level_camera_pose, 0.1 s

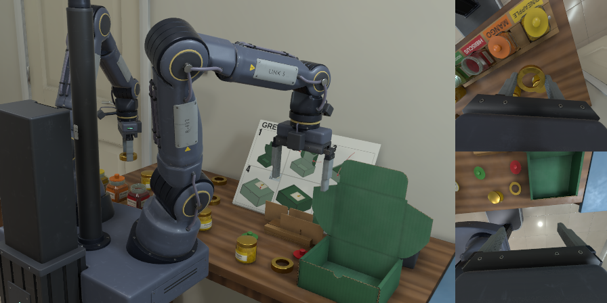R 175 394 1030, 0 100 0, 81 0 -58, 110. L -311 540 1575, 0 100 0, -35 0 94, 57. Base. Camera 686, 1 31 95, 100 -4 0
R544599507500600500581500442110 L422635644500600500465500594057 B500500500

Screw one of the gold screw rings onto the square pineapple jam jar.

L409634639500600500462500592045
